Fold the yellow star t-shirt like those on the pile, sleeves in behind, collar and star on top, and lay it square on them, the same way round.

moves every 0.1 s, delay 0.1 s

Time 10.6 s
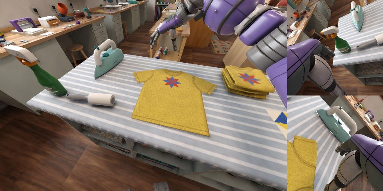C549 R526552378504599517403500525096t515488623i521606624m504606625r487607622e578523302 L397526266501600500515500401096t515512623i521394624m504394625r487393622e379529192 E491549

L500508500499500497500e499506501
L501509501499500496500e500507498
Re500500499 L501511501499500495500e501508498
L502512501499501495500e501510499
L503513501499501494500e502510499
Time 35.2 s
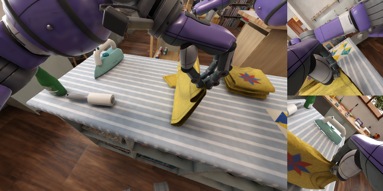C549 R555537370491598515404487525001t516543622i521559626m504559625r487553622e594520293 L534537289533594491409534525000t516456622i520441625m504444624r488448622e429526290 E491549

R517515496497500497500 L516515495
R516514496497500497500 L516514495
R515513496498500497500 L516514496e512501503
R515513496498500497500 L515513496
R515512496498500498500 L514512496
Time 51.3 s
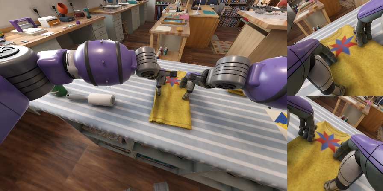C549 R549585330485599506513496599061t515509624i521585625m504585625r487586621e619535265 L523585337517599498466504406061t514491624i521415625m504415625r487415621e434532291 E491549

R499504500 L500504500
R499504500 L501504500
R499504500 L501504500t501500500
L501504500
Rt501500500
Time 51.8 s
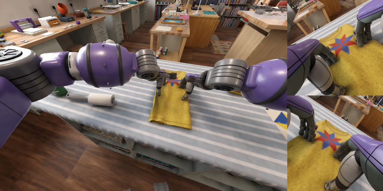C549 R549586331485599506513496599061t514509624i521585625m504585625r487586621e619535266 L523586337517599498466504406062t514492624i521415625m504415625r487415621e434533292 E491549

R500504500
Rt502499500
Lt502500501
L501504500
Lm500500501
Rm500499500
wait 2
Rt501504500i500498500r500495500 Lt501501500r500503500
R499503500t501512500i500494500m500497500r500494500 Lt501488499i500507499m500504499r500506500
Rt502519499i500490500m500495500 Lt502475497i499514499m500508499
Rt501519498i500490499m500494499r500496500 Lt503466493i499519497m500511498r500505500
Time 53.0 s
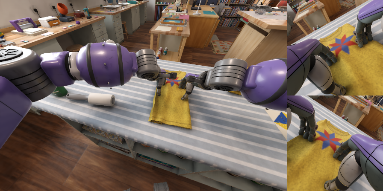C549 R549586331485599506513496599058t515511624i521583625m504585625r487582621e619535266 L523586337517599498466504406060t514491625i521417625m504416625r487417621e435533292 E491549

Rt501516497i500490498m500492499r500495500 L500503500t502473493i500516497m500512498r500508500
R500503500t500507499i500494499m500492500r500493500 L500503499t500491498i500509499m500511499r500511500
R500503500t499500500i500498500r500493500 L500503499t499504503i500503501m500507501r500511500
Rt499497501m500496501r500494500 Lt499508504i500500502r500508500
R500504499t499496502m500497501r500495500 L500504500t499507503m500503501r500506500
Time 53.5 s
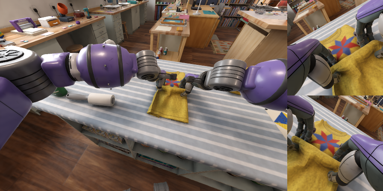C549 R548587331485599506513496599028t516530622i521570624m504575624r487573621e619536266 L523587337517599498466504406013t517462620i520436623m504431623r487430622e435533291 E491549

R500504499t499496502 Lt499505502m500503501r500506500
Ri500500501r500497500 Lt499505501m500503501r500505500
R500505499m500498501
Rt499496500r500499500 Lt499505501i500499500m500500501r500501500
Rt499492500i500503500m500501500r500504500 Lt499510502i500493501m500494502r500493500
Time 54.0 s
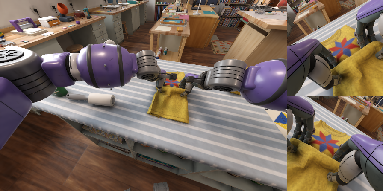C549 R548587331485599507513495599029t516529624i521571625m504573625r487568621e619536266 L523587337517599499466505406017t516468623i521436625m504435624r487438622e435533291 E491549

R500504499t499488501i500507500m500504500r500510500 Lt499515502i500487501m500488501r500489500
Rt499488501i500508500m500505500r500511500 Lt499516501i500487500m500487501r500484500
Rt499489501i500505500m500505501 Lt500515501i501490500m500487501r500488500
Rt499490501m500505501r500503500 L500505500t499514500i501494500m499491501
Rt499490501 Lt499513501i500498501m499493501
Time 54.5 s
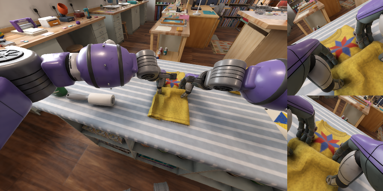C549 R548587331485599506513496599042t516520624i521578625m504577625r487578621e619536266 L523587337517599498466504406041t516479624i521422625m504424625r487423622e435533292 E491549

Rt499491500 L500504499t499511500
Rt499495500i500498500m500500501r500498500 Lt499499501i500501500m500499501r500504500
R500504499t499505500r500495500 Lt500486499i500506499m500503500r500505500
Rt500515498i500493499m500497499r500495500 Lt501473495i500513498m500507499
Rt501524496i500489499m500494499r500496500 Lt503462489i499519496m500511498
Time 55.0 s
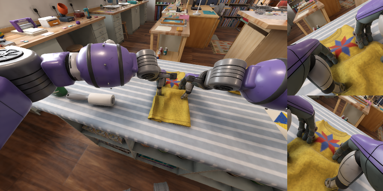C549 R548586331485599506513496599048t516514624i521577625m504578625r487578622e619536266 L523586337517599498466504406051t515486624i521421626m504419625r487422622e435533292 E491549

Rt502533490i499483496m500490497r500497500 Lt503468488i499518496m500512498r500504500
Rt502523493m500490499r500496500 Lt501486496i500510498m500509499r500506500
Rt500507498i500494499r500494500 Lt499501502i500504500r500507500
R500503499t499496503i500499501m500497501r500494500 L500504500t499506503i500502500m500503501r500506500
R500504500t499494503i500500501r500494500 L500504500t499507503i500501500r500505500
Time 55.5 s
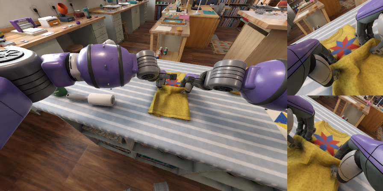C549 R548587331485599506513496599007t517544619i520563623m504568623r488570621e619536266 L523587337517599498466504406006t517454619i521436624m504432623r487431622e435533291 E491549

Rt499493503i500500501m500499501 Lt499507503r500504500
Rt499494502i500501501m500499501r500496500 Lt499506503i500498501m500499502
Rt500495502 L500505499t499506502
Rt500495501i500502500m500501501r500499500 Lt499505502i500497501r500501500
Rt500492502i500504501m500503502r500503500 Lt499509502i500496501m500496502r500497500
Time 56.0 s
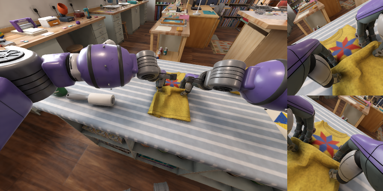C549 R548587331485599507513495599014t516536622i520564625m504566624r488563621e619536266 L523587337517599499466505406014t516463623i521435625m504434624r487435622e435533292 E491549

Rt499488502i500507501m500505502r500508500 L500505499t499513502i500494501m500494502r500493500
Rt499488502i501507501m500505502r500508500 Lt500514501i500494500m500494501r500493500
R500505499t499488501i501506500m500506501r500508500 L500505500t500514501i501495500m500494501r500495500
Rt499489501i501505500m499506501r500504500 L500505500t499513501i501496500m500494501
Rt499489501i500503500m499506501r500501500 Lt499511501
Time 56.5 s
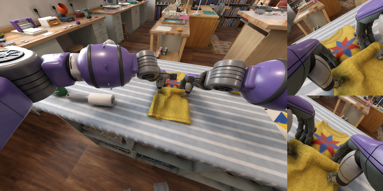C549 R548587331485599507513495599029t516526624i521572625m504570624r488573621e619536266 L523587337517599498466504406030t516474623i521428625m504430624r487428622e435533292 E491549

R500504500t498490501i500501500 Lt499510501
Rt499498501m500502501r500495500 L499504500t499502501m500498501r500504500
Rt500511498i499494499m500498500r500495500 Lt500488498i499507499m500502500
Rt501525494i499487497m500494499 L500505500t502473493i499515497m500507499
Rt503535487i499481495m500491498 L500505500t504462485i499522494m500511497
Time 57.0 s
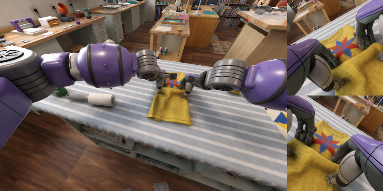C549 R548587331485599506513496599029t516527623i521570625m504571624r488569621e619536266 L523587337517599498466504406028t516472623i521431625m504429624r487431622e435533292 E491549

R500503500t503531485i500482494m500489497r500497500 Lt503469486i500518494m500511497r500503500
R500503499t502517493i500488497m500491499r500496500 Lt501484493i500512496m500508499r500505500
Rt501514494i500488497 Lt501487495i499512497r500505500
R500504499t501512495i499488497r500497501 L500504499t500490496i499510497r500504500
Rt500508497i499490497r500496501 Lt500495499i500508498m500504500r500504500
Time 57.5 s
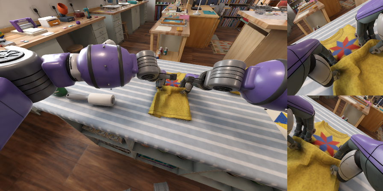C549 R548587331485599507513495599004t517545619i521563624m504564624r488564621e619536266 L523587337517599499466504406004t517456620i521438624m504437623r487437622e435533291 E491549

Rt500502500i500494499m500497500 Lt499499500i500506499m500503500
Lt499499500i500505499r500503500
Rt499501500i500495499r500498500 L500505500t499500500m500502500
Rt500509497i500491497m501495499 Lt500492498i500508498m500504500
Rt501515494i499488496m501494499 Lt501483492i500513495m500506498
Rt503525487i499481493m501491497 Lt503473486i499519492m500509497
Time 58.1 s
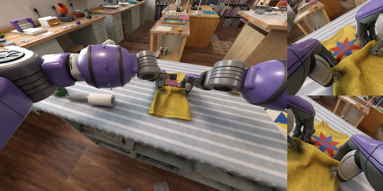C549 R548587331485599507513495599004t517543621i521562625m504562624r488560622e619536266 L523587337517599499466505406004t517458621i521439624m504439624r487440622e435533292 E491549

Rt503527484i499479491m500489496r500499500 Lt503472484i499521491m500510496r500502500
Rt503528484i499478491r500498500 Lt503472484
Rm500489496 Lt503471484i499522491m501510497r500502500
Rt504528483i500477490 L499504499t503471483m501511496r500502500
Ri503476490m501489496r500499500 Li497523490r500502500
Rt505528483 L500505499t503470483m500512496r500503500
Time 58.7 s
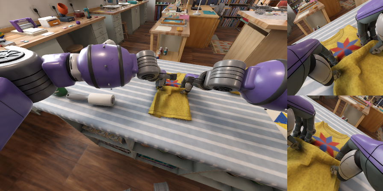C549 R548587331485599507513495599002t516545621i516562625m504561624r488558622e619536266 L523587337517599499466505406002t518456621i522439625m504439624r487442622e435533292 E491549

Rr500499500 Li498524490
Rt501529483i491479491m500488496r500499500
Rt503529483r500498500 Lt504470482i500525489m501512495
Lr500502500
Rt506528483i498477490
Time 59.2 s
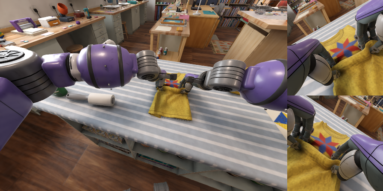C549 R548587331485599507513495599000t514546620i522560625m504561624r488557621e619536266 L524587337517599499466505406001t516456621i518439625m504441624r487444622e435533292 E491549

Rm501487495
Lt502469481
hold
R501503499t509529483 L500502499
R501499499498501501500 L500498499498499501500
R501494500 L499493500m500512495
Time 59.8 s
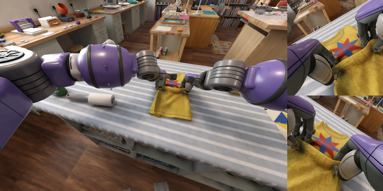C549 R548587331485599507513495599000t512546620i517561625m503561625r488557622e619536266 L523587337517599499466505406002t519456621i522439625m505441624r487445622e435533292 E491549

R501488500498501501500r500498500 L499488501499499501500
R501484500i503476489 L499484501
R501483500499501500500 L499482500i497525489
R501482500 L499481500500499501500
R501481501 L499480501m501512495
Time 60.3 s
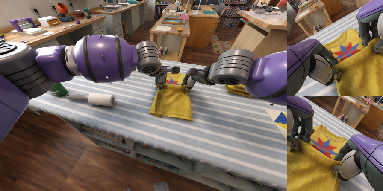C549 R548581331484599504514498599000t511546620i517561625m503561625r488555622e619534266 L523581337516599497467503406001t519456621i523439625m504441625r487446622e435530291 E491549

R501480501501501500500 L500480501501499500500t501468481m501513495
R501480500 L500480500r500501500
R500480500501501499500 L499480500501499500500m500513494e499486499
R501480500502501499500 L499480500502500500500t501467481i494525489
R500481500502501499500 L500481500502500499500
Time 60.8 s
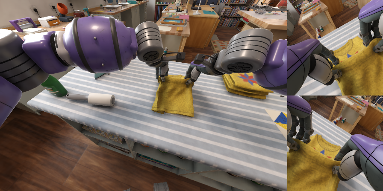C549 R549570331485599506516497599000t511546620i517561625m503561625r488555622e618532266 L523570337515599499469504405001t520457622i526440625m505441625r487446622e435524291 E491549

R500482500502500500500 L500482500503499499500
R501484500502500499500 L499484501t502467480i498527488m500513494r500501500
R501485500503501499500 L499485501503499499500
R501487500503501499500 L499486501503500499500
R500488500503500500500 L499488500
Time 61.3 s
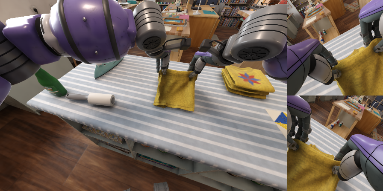C549 R549561331486599510517492598000t511546620i517561625m503561625r488555622e618530267 L523561337517599503470508405001t518456622i521439626m504442625r487447622e434519291 E491549

R501492500 L499492500501500500500
R501496500m501486494
hold
hold
hold
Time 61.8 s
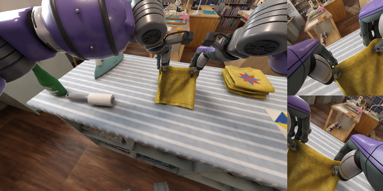C549 R549558331486598513517490598000t511546620i517561625m502561625r488555622e618529267 L523557337517598505470511405001t518456622i521439626m504442625r487448622e434518290 E491549

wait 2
R500496500501500499500 L500496501501500500500
R499492500502500498500 L500492501502500499500
R499488499503500498500 L500488501503500499500e499491498
R499486499 L499486501503499499500
R499484500503501499500 L500484501503500499500
R500482501503501499500e499493503 L500482502503500499500
